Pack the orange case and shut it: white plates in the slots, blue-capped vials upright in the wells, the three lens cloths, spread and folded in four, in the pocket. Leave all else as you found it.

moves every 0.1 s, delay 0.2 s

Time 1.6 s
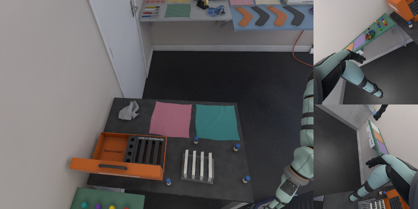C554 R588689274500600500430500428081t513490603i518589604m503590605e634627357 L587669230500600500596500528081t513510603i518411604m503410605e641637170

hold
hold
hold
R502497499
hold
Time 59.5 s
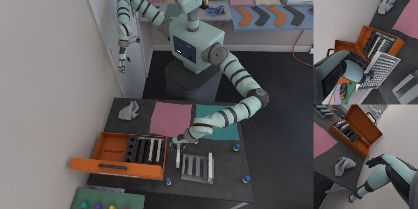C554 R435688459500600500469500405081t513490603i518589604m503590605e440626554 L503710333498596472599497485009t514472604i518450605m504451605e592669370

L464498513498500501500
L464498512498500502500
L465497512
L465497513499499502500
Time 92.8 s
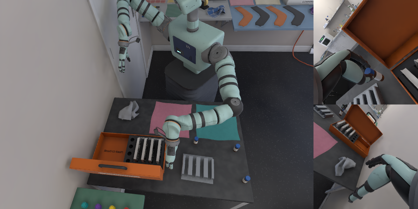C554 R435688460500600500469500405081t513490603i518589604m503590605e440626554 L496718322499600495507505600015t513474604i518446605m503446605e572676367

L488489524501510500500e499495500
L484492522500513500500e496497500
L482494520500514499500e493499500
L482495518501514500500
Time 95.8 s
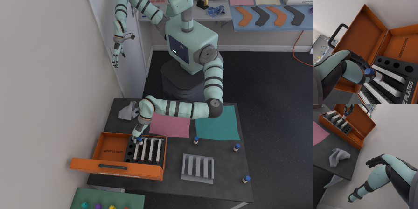C554 R425688471500600500458500409081t513490603i518589604m503590605e441626564 L459712348497600497554504584015t512474604i518446605m504446605e547675364

L483499484500511500500
L479498480499514500500
L478498478499516501500t502485495
L479499479499516501500
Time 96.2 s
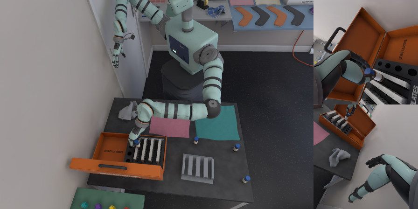C554 R425689471500600500458500409081t513490603i518589604m503590605e441626564 L453713342498600497564503576015t512473604i518446605m504446605e542676365

L481503481499513501500
L484509484499510501500
L489517489499506501500
L493522494
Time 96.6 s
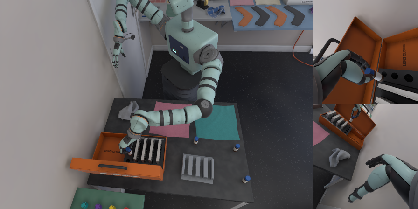C554 R425688471500600500458500409081t513490603i518589604m503590605e441626564 L443715333497600498579504561015t513474604i518446605m504446605e534679368

L496520497
L499514499
L500506500500500500500
hold
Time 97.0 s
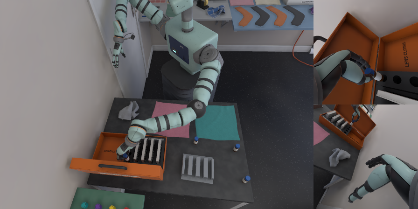C554 R425688471500600500458500409081t513490603i518589604m503590605e441626564 L440724330496600497581504558015t513474604i518446605m504446605e530683370

L501498502
hold
hold
hold
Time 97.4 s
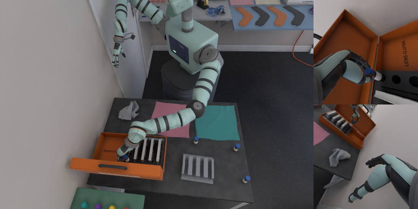C554 R425688471500600500458500409081t513490603i518589604m503590605e441626564 L440725330497600498581504558015t513474604i518446605m504446605e530683370

L501499500
L500500500
L500502501501500501500
L500503501
L501503500
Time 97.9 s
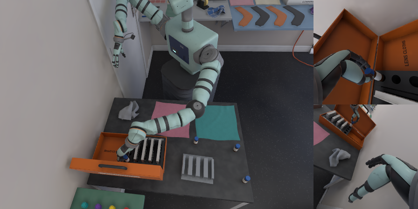C554 R425688471500600500458500409081t513490603i518589604m503590605e441626564 L440726330496600498581504558015t513474604i518446605m504446605e530684371

L501503501
L501503501
L501503501
L501504501
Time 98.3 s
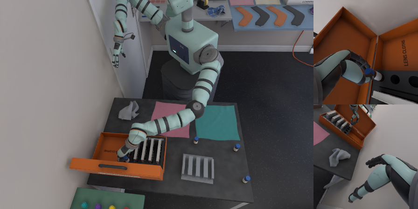C554 R425688471500600500458500409081t513490603i518589604m503590605e441626564 L439728330496600499581504558015t513474604i518446605m504446605e530684371

L501504501
L501503501
L501503501
L501503501
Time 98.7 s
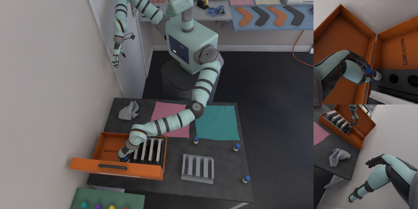C554 R425688471500600500458500409081t513490603i518589604m503590605e441626564 L439730330496600499581504558015t513474604i518446605m504446605e529686371

L502503501
L502503501
L501503501
L501503501
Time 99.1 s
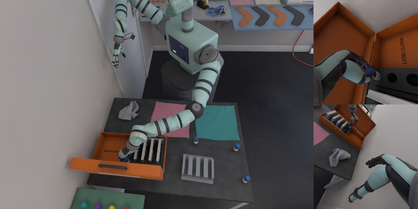C554 R425688471500600500458500409081t513490603i518589604m503590605e441626564 L440733330496600499581504558015t513474604i518446605m504446605e529687372

L501503501
L501503501
L501503501
L501503501
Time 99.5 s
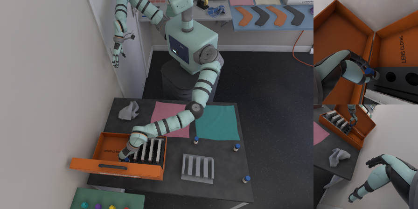C554 R425688471500600500458500409081t513490603i518589604m503590605e441626564 L439735330496600499581504558015t513474604i518446605m504446605e529688372

L501505501
L501499500
L501498500
hold
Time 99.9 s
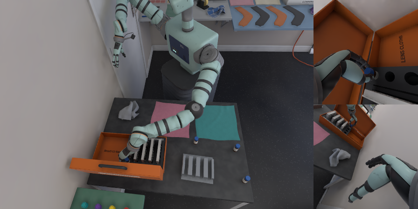C554 R425688471500600500458500409081t513490603i518589604m503590605e441626564 L440735330496600498581504558015t513474604i518446605m504446605e529688372

hold
hold
hold
Lt502487496i499509497m500504499
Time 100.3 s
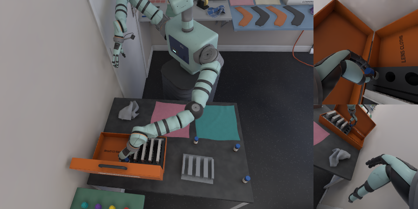C554 R425688471500600500458500409081t513490603i518589604m503590605e441626564 L439735330496600499581504558015t513474604i518446605m504446605e529688372

Lt501494499i500504499m500502500
Lt500501500i500499500m500499500
Lt500501500
Lt500501500i500498500m500498500
Lt500502500i500498500m500497500
Lt500503500i500496500m500496500
Li500497500m500498500
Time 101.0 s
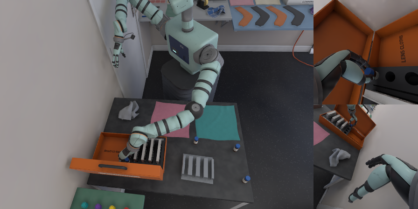C554 R425688471500600500458500409081t513490603i518589604m503590605e441626564 L439735330496600499581504558020t513476605i518444605m504444605e529688372

Lt500503500i500499500
hold
hold
Lt500501500m499499500
Li500499500
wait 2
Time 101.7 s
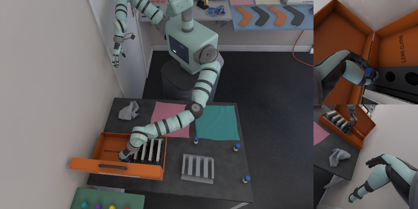C554 R425688471500600500458500409081t513490603i518589604m503590605e441626564 L439735330496600499581504558027t513480605i518441605m503441605e529688372

L501488501
L501478501
L501474501
L501476501
L501485501
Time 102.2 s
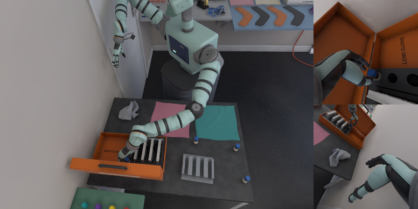C554 R425688471500600500458500409081t513490603i518589604m503590605e441626564 L439731330496600498581504558027t513480605i518441605m503441605e529686371

L501494501
hold
hold
L521498507500498500500t500505500i500496500m500496500
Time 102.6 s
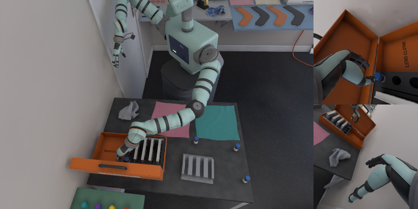C554 R425688471500600500458500409081t513490603i518589604m503590605e441626564 L439725330496600499581504558027t513480605i518441605m503441605e529684371

L541498514500495500500
L550498516501494500500
L550498515501494500500
L548498515501495499500
